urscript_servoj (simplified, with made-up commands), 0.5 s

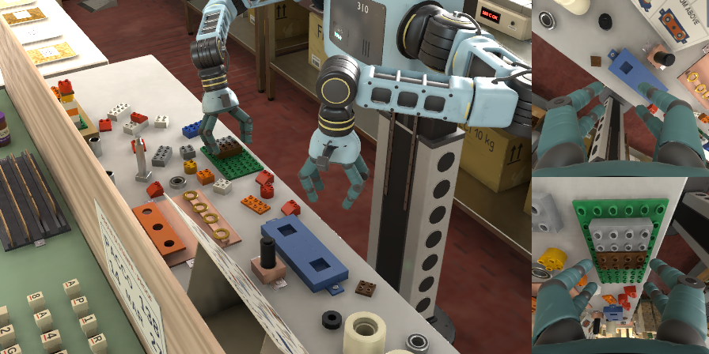R joints 44 63 -64 124 -102 68 55, 368 -139 47, 0 40 -92, -100 1 1, 74, tips 19 -44 131, 19 46 131, -19 42 131, -19 -42 131. L joints 103 81 -96 122 -84 95 -8, 387 322 194, 0 0 -100, 64 -76 0, 44, tips 19 30 131, 19 -30 131, -19 -30 131, -19 30 131. Torso joints 757. Base. Camera 954 1110 899, -39 -72 -57, -87 49 -2
right: servoj([0.7627, 1.0978, -1.1244, 2.1662, -1.7773, 1.1813, 0.9576])
right: rq_move(86)
right: set_thumb([0.019, -0.044, 0.131])
right: set_index([0.019, 0.046, 0.131])
right: set_middle([-0.019, 0.042, 0.131])
right: set_ring([-0.019, -0.042, 0.131])
left: servoj([1.7949, 1.4140, -1.6715, 2.1368, -1.4739, 1.6522, -0.1453])
left: rq_move(154)
left: set_thumb([0.019, 0.030, 0.131])
left: set_index([0.019, -0.030, 0.131])
left: set_middle([-0.019, -0.030, 0.131])
left: set_ring([-0.019, 0.030, 0.131])
set_torso([0.757])
set_base([0.000, 0.000, 0.0000])

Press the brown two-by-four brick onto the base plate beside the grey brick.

right: servoj([0.7734, 1.1152, -1.1082, 2.1981, -1.7643, 1.1939, 0.9730])
right: rq_move(175)
right: set_thumb([0.019, -0.022, 0.131])
right: set_index([0.019, 0.026, 0.131])
right: set_middle([-0.019, 0.022, 0.131])
right: set_ring([-0.019, -0.022, 0.131])
set_base([0.000, 0.000, 0.0001])
